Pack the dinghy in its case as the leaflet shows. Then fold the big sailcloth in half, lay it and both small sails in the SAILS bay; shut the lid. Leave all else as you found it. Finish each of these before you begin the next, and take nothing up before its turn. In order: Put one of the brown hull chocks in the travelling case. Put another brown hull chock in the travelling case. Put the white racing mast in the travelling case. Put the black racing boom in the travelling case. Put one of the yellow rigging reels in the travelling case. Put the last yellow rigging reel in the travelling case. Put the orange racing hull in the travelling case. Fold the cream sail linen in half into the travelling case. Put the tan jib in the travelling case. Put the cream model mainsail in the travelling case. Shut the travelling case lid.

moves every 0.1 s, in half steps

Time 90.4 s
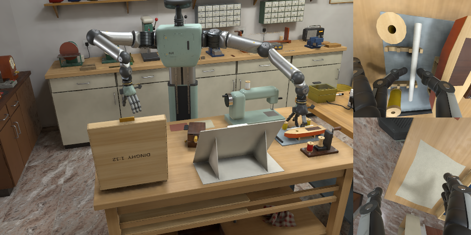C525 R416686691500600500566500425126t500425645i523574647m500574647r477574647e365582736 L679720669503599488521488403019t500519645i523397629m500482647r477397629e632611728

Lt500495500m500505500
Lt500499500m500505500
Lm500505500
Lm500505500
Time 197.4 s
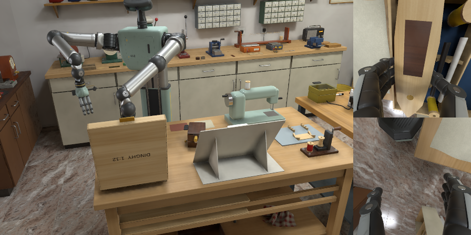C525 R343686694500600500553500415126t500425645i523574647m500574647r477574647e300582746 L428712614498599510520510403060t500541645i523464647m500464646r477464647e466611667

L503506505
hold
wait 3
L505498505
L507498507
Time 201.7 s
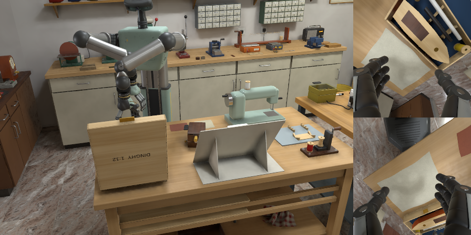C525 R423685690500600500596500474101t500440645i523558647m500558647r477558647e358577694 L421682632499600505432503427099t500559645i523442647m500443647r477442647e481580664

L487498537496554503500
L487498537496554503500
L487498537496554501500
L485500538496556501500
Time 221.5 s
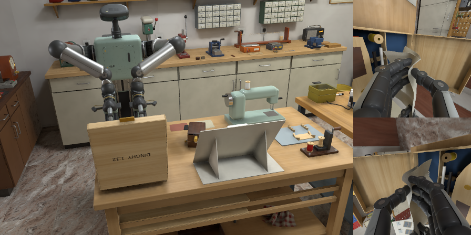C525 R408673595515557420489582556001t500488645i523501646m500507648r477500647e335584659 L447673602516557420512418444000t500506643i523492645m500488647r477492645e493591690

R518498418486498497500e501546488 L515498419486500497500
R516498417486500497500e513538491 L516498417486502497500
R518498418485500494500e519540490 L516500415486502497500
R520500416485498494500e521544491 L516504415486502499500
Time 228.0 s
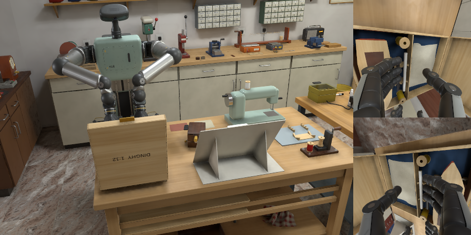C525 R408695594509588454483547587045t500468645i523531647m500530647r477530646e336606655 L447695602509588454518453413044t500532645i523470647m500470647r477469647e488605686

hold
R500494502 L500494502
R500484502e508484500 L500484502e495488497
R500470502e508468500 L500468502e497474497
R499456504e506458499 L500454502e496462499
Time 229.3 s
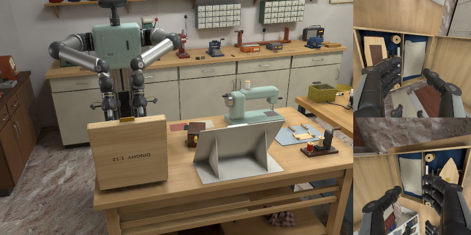C525 R408672594509588454483547587045t500468645i523531647m500530647r477530646e336583655 L447672602509588454518453413045t500532645i523469647m500470647r477469647e488583686

R499464504e506466499 L500464502e495468497
R500474502e508474500 L500474502e497472497
hold
hold
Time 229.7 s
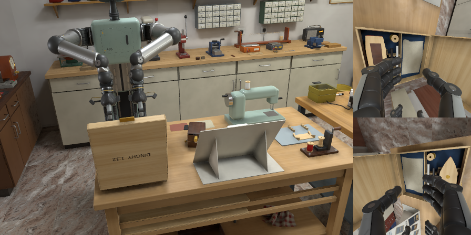C525 R408667594509588454483547587045t500468645i523531647m500530647r477530646e336577655 L447667602509588454518453413045t500532645i523470647m500470647r477469647e488577685

hold
hold
hold
R476500523506520491500 L521508542506518491500t500502500i500499500m500499500r500499500
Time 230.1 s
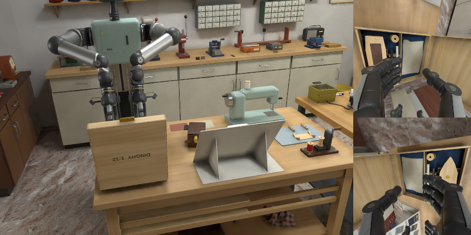C525 R408667594509588454483547587045t500468645i523531647m500530647r477530646e336577655 L447667602509588454517453413045t500532645i523469647m500470647r477469647e488577686

R453506540512540482500 L540520582514534485500t500505500i500495500m500495500r500495500
R445508549515548479500 L547524596516540485500t500508500i500492500m500492500r500492500
R449506550515548481500 L545524595518542486500t500511500i500489500m500489500r500489500
R447508549515548481500 L548526594518542486500t500512500i500488500m500488500r500488500
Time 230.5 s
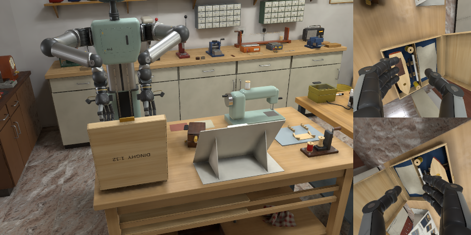C525 R397669604507591460519538591045t500468645i523531647m500530647r477530646e325580656 L456673621507592462487463408057t500538645i523463647m500463647r477463647e501575693

R448510547517548481500 L546526591517542488500t500513500i500488500m500488500r500488500
R446512547516548483500 L546528593517540488500i500491500m500491500r500491500e548494538
R448508545514548485500 L546526593515540489500e543492537
R448508547513550487500 L544524591514540491500
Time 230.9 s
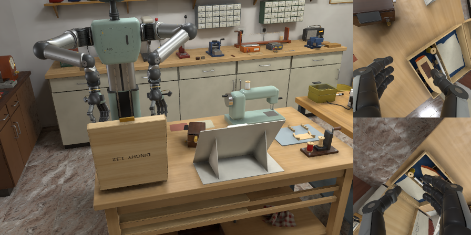C525 R386672614507594468555523580045t500468645i523531647m500530647r477530646e313584659 L466679641505596472455477414080t500550645i523451647m500451647r477451647e513573702

R447510549515550487500e460498513 L546526593516542492500
R450508548515550487500e462486514 L546526591516542492500
R448508547515550489500e461492515 L546526591514542493500e547516554
R448510547515550489500e465490516 L546526591514542495500e551528563
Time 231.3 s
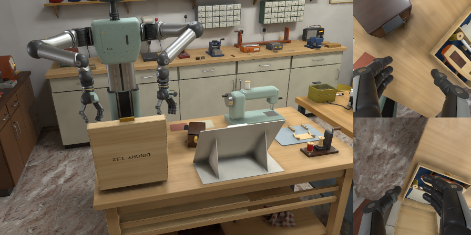C525 R374674625505597476583509554045t500468645i523531647m500530647r477530646e303583663 L476685662504598481429489431082t500551645i523451647m500451647r477451647e523575713

R448510547514552491500e459492517 L546526593514542495500e543524562
R448508547513552491500e460500521 L546526591514542495500e540530563
R445510549512552493500e460506523 L546528591515544497500e540534567
R448510547514552495500e464496522 L544528591515546499500e534530574
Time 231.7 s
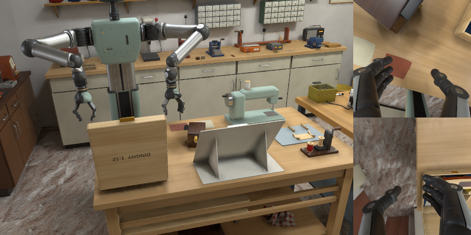C525 R362676635503599484598500518045t500468645i523531647m500530647r477530646e293582668 L486691682502600491410498457082t500551645i523451647m500451647r477451647e533581729

R448510547514552495500e466492523 L543534588515544499500e527528566
R448508547514552495500e463500526 L535554568510534500500
R448510547513550497500e462506528 L522568546506522499500e507538522
R449512543513550499500 L510546525504510499500e500534508
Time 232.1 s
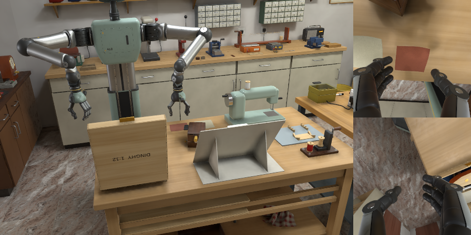C525 R351678645501600492598497478045t500468645i523531647m500530647r477530646e284582674 L494703698500600499402500482082t500551645i523451647m500451647r477451647e537588740

R451512542513550499500 Le500514502
R455520541510546500500 L500498500
R461526536508536500500 L500498502
R478518522504520501500
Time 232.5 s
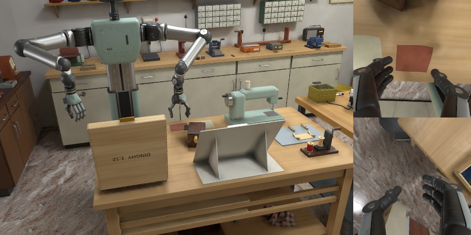C525 R341683654500600500585500447045t500468645i523531647m500530647r477530646e277584680 L494705699500600500402500483082t500551645i523451647m500451647r477451647e537590741

hold
hold
R500498500
hold
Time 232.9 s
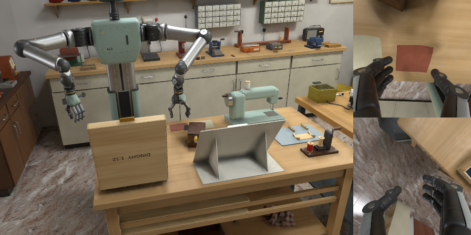C525 R340684654500600500583500444045t500468645i523531647m500530647r477530646e277584680 L494705698500600500402500482082t500551645i523451647m500451647r477451647e537590741

hold
R498500501 L498498501
R498500500 L498500500
hold
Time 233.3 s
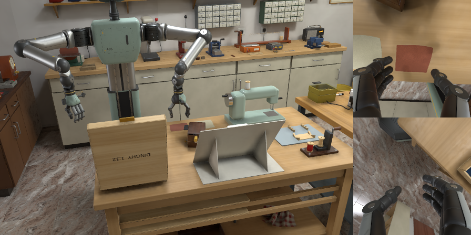C525 R340684654500600500583500444045t500468645i523531647m500530647r477530646e277585681 L494705698500600500402500482082t500551645i523451647m500451647r477451647e537590740

hold
hold
L497526505
L494554507
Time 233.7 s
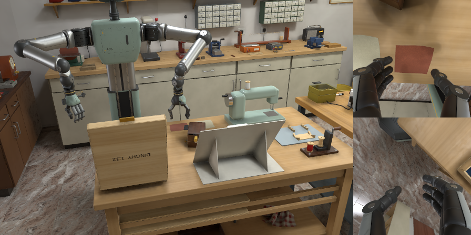C525 R340684654500600500583500444045t500468645i523531647m500530647r477530646e277585680 L494709699500600501402500483082t500551645i523451647m500451647r477451647e537591740

R500500502 L494564509
L494560507498498500500
L495544505e487522478
L497530505
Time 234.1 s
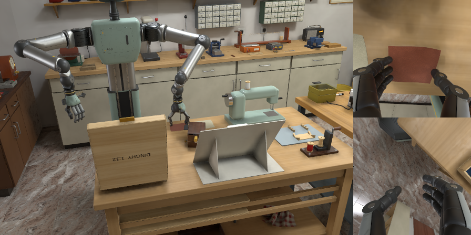C525 R340684654500600500583500444045t500468645i523531647m500530647r477530646e277585680 L493721700501600500402501482082t500551645i523451647m500451647r477451647e534597735

L500520502
L499516504
L498508501
L500502502
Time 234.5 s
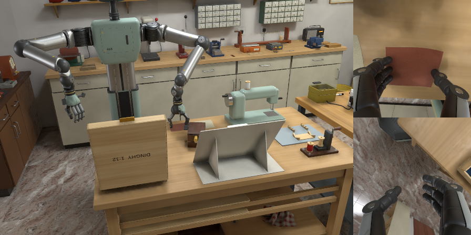C525 R340684654500600500583500444045t500468645i523531647m500530647r477530646e277585680 L493724700501600500402501482083t500551645i523450647m500450647r477450647e533599734

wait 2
L500506502t500498500
L500508502500500500500t500492500i500503500m500504500r500503500
Lt500483499i500508500m500509500r500509500
L501508502500498500500t500473497i500514500m500514500r500514500
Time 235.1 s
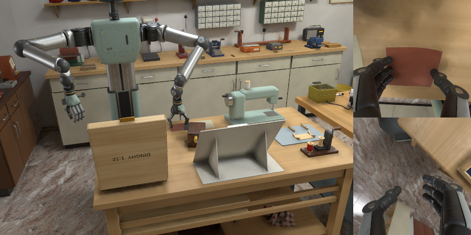C525 R340684654500600500583500444045t500468645i523531647m500530647r477530646e277585680 L492724700501600500402501482078t500548645i523452647m500452646r477451646e533599733

L503508503t500472496i500514500m500514500r500515500
Lt500474494i500516499m500516499r500517499
L501508504500500500500t500483496i500515499m500516499r500516499
Lt500493499m500512499r500512499
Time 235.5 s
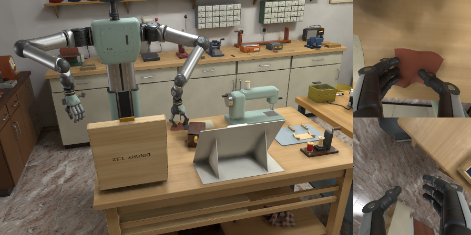C525 R340684654500600500583500444045t500468645i523531647m500530647r477530646e277585680 L493724700503600500402503481034t500519641i523468646m500467646r477467645e533599733

Lt500503502i500504500m500504500r500504500
Lt500509504r500501501
L498504501t500517504i500495501m500495501r500495501
Lt500511503i500499501m500499501r500500501
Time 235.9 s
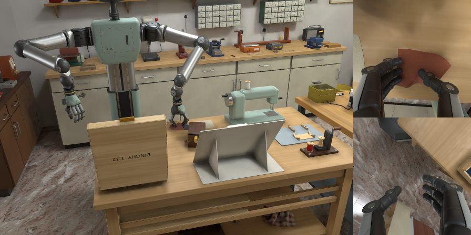C525 R340684654500600500583500444045t500468645i523531647m500530647r477530646e277585680 L493724700503600500402503481034t500523643i523471646m500471645r477471645e533599733

L500504502500500500500t500515502i500496501m500496501r500496501
Lt500511502i500499501m500499501r500499501
Lt500511502i500498501m500499501r500499501
Lt500505502i500500501m500500501r500500501
Lt500503501
Lt500494500i500504500m500503500r500503500
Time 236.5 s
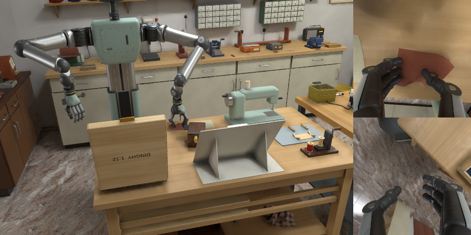C525 R340684654500600500583500444045t500468645i523531647m500530647r477530646e277585680 L493724699503600500402503481040t500529644i523471647m500471646r477470646e533599733

Lt500485496i500509498m500509498r500508498
L499506504t500476492i500514497m500514497r500514497
L501506504500500498500t500477492i500513497m500513497r500514497
Lt500483494i500511498m500511498r500511498
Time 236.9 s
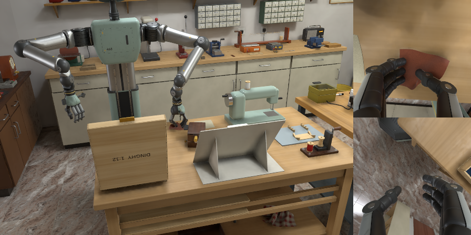C525 R340684654500600500583500444045t500468645i523531647m500530647r477530646e277585680 L493724700503600500402503481015t500513640i523481645m500480644r477480644e533600732

Lt500487495i500510498m500510498r500509498
Lt500491497i500508498m500508499r500507499
Lt500495500r500506500
L500500502t500496500i500506499m500504500r500505500
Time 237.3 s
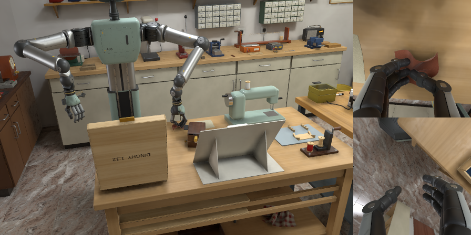C525 R340684654500600500583500444045t500468645i523531647m500530647r477530646e277585680 L493724700504600500402504481000t500503637i523487643m500489643r477488643e533600732

Lt500496500
Lt500494498i500508499m500506499r500505499
Lt500492497i500509498m500507498r500505499
Lr500505499
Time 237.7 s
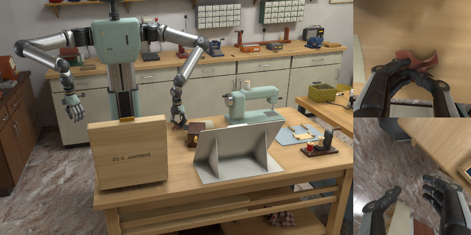C525 R340684654500600500583500444045t500468645i523531647m500530647r477530646e277585680 L493724700504600500402504481000t500503638i523489644m500490644r477492643e533600732

L500502502500500498500t500490495i500510497m500508497r500505498
Lm500509497r500505498
Lt500490496r500504499
Li500507498m500510497r500503500
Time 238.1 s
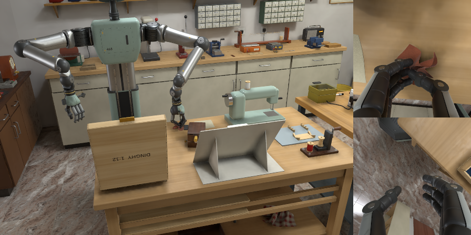C525 R340684654500600500583500444045t500468645i523531647m500530647r477530646e277585680 L493724700505600500402505481000t500500638i523494643m500489645r477497642e532600732

Lt500491496
Lt500490495i500507498m500512496r500502500
Lr500502500
Li500507498
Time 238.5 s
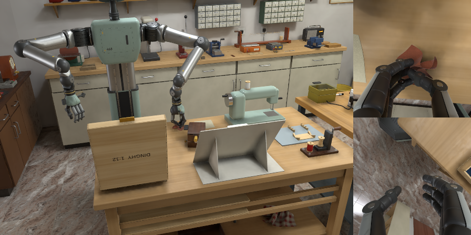C525 R340684654500600500583500444045t500468645i523531647m500530647r477530646e277585680 L493724700505600500402505481000t500500639i523495644m500489645r477499642e532600732

Lt500490494i500507497r500502499
L501496502t500494497i500504498m500510497r500499500
L500484500t500497500i500502500m500508498r500497502
L499470498t500500501i500498501m500508498r500495502
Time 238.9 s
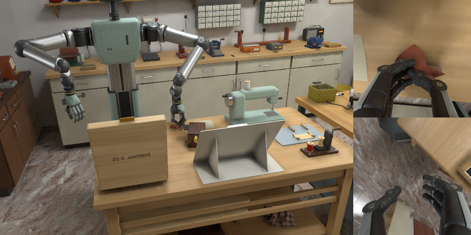C525 R340684654500600500583500444045t500468645i523531647m500530647r477530646e277585680 L493722699505600500402505481000t500500639i523498643m500488646r477498643e533599732

L498460500t500501501i500497502m500507498r500496502
L500456502t500501501m500507498
L500452502t500506505i500497503m500503500r500498503
L501448502t500504505i500500503m500505500r500499503
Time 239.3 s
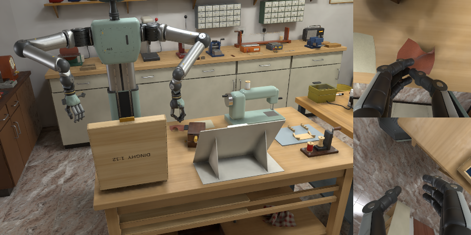C525 R340684654500600500583500444045t500468645i523531647m500530647r477530646e277585681 L492712699504600500402504481000t500503642i523495645m500489647r477494645e535595735

L501448502m500506500r500501502
L500460500t500502501i500499500m500502499r500499500
L500482502t500497499i500502499m500505498r500502499
L500496502t500498499
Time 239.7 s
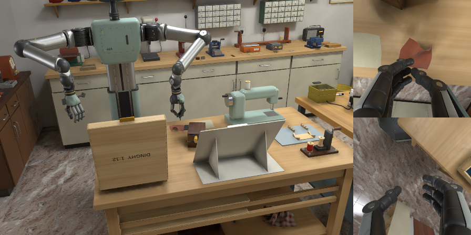C525 R340684654500600500583500444045t500468645i523531647m500530647r477530646e277585680 L492705699504600500402504481000t500505645i523495646m500491648r477494646e536591738

Lt500496499r500503500
L500498502t500497499r500502500
Lt500505500i500494501m500498499r500494501
Lt500523502i500478502m500482500r500479502
Lt500537501i500465501m500475500r500465501
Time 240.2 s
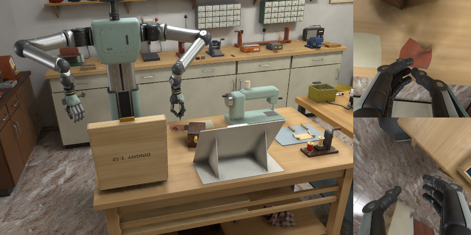C525 R340684654500600500583500444045t500468645i523531647m500530647r477530646e277585680 L493705699504600500402504481004t500509645i523491647m500488647r477490647e536591738

L500500502t500532500i500471500m500470499r500471500
Lt500524499i500477499m500479499r500478499
Lr500488499
Lt500507499
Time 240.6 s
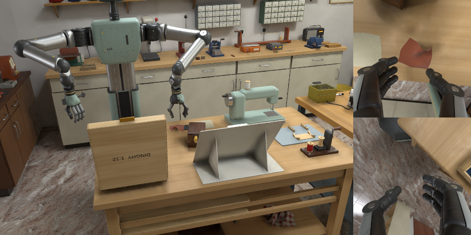C525 R340684654500600500583500444045t500468645i523531647m500530647r477530646e277585680 L493705699504600501402504481064t500541646i523460647m500459647r477460647e536591738

hold
hold
hold
hold
L497526495500510502500
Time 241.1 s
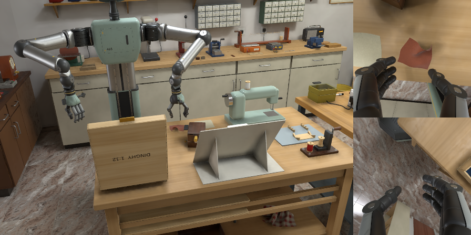C525 R340684654500600500583500444045t500468645i523531647m500530647r477530646e277585680 L492706699504600500402504482069t500544645i523457647m500458647r477457647e536591738

L493554486499520504500
L492564484499522504500
L494560484499520504500
L496548491500514502500
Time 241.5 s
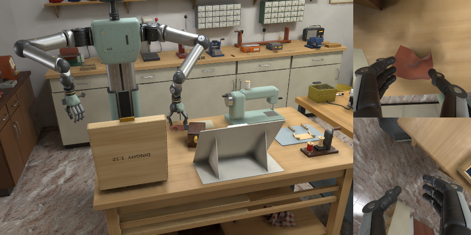C525 R340684654500600500583500444045t500468645i523531647m500530647r477530646e277585680 L491718696502600500400502496069t500544645i523457647m500458647r477457647e533597732

L497534497500508500500
L498522500
L500516502
L500510500
